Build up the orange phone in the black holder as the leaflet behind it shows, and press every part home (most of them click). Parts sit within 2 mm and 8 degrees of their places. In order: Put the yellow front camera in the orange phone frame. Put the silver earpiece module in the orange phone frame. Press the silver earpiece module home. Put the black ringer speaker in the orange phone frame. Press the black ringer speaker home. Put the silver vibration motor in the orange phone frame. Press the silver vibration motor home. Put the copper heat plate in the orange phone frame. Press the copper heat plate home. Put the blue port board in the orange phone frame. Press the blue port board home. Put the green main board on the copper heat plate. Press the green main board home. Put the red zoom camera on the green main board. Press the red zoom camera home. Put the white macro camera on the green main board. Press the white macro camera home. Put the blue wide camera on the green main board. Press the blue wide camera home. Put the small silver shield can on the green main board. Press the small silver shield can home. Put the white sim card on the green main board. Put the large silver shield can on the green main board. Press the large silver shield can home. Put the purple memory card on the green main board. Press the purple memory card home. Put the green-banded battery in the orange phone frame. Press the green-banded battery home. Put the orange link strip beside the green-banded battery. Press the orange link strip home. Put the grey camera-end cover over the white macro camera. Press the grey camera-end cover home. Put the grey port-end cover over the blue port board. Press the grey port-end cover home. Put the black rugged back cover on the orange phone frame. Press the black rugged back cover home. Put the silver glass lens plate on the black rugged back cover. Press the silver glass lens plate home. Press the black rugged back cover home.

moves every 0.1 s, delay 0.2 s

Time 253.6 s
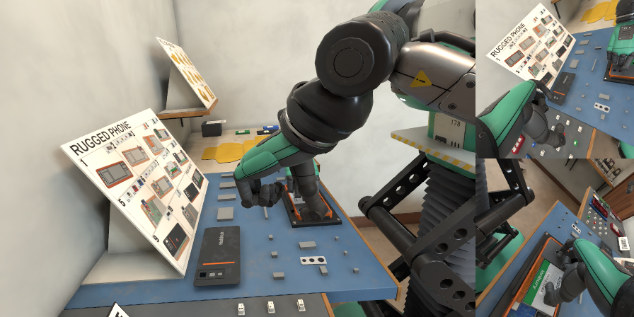C519 R540582400500599512502512401035t515512612i515580612m506544574r490540566l479539560e591543480 L514546329510599511575500434036t515488612i515418613m506457574r490460566l478460559e592531267

R500491500i499508501
Ri500495497
Ri501492496
hold
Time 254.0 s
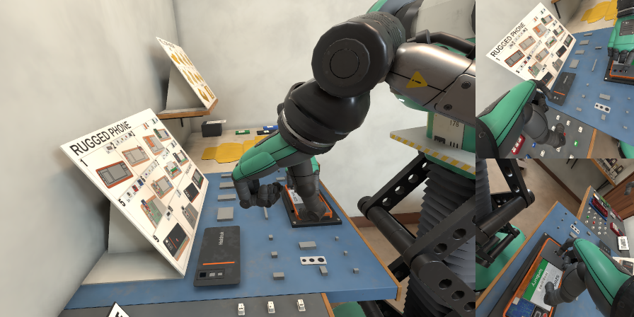C519 R541579401500599514502514401040t515512612i514589616m506544574r490540566l479539560e589543480 L513546329510599511575500434036t515488612i515418613m506457574r490460566l478460559e592531267

B497502500
B490507501
B481513503
B477516503
